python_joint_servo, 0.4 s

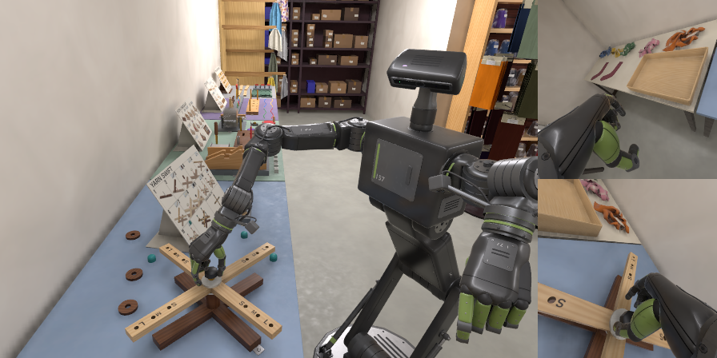R joints 91 22 -108 71 -114 48 -124, 648 -96 143, 0 1 -100, 99 13 0, 30, tips 16 14 124, 15 75 125, 6 43 74, -10 40 66, -21 39 59. L joints 75 78 -42 110 68 -99 48, 440 438 374, 0 0 -100, -90 -43 0, 38, tips 15 -11 114, 15 -83 115, 6 -43 74, -10 -40 66, -21 -39 59. Torso joints 462. Base. Camera 880 615 772, -46 -79 -42, -87 50 1
right.servo_j([1.589, 0.386, -1.888, 1.234, -1.988, 0.831, -2.170])
right.gripper.move(0.030)
right.move_thumb(0.016, 0.014, 0.124)
right.move_index(0.015, 0.075, 0.125)
right.move_middle(0.006, 0.043, 0.074)
right.move_ring(-0.010, 0.040, 0.066)
right.move_little(-0.021, 0.039, 0.059)
left.servo_j([1.307, 1.359, -0.742, 1.924, 1.181, -1.726, 0.837])
left.gripper.move(0.038)
left.move_thumb(0.015, -0.011, 0.114)
left.move_index(0.015, -0.083, 0.115)
left.move_middle(0.006, -0.043, 0.074)
left.move_ring(-0.010, -0.040, 0.066)
left.move_little(-0.021, -0.039, 0.059)
torso.move(0.462)
base.move(0.000, 0.000, 0.000)

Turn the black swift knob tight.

right.servo_j([1.589, 0.383, -1.888, 1.230, -1.994, 0.829, -2.163])
right.gripper.move(0.020)
right.move_thumb(0.019, 0.024, 0.123)
right.move_ring(-0.010, 0.040, 0.065)
left.servo_j([1.309, 1.360, -0.741, 1.929, 1.182, -1.729, 0.840])
left.move_middle(0.006, -0.043, 0.073)
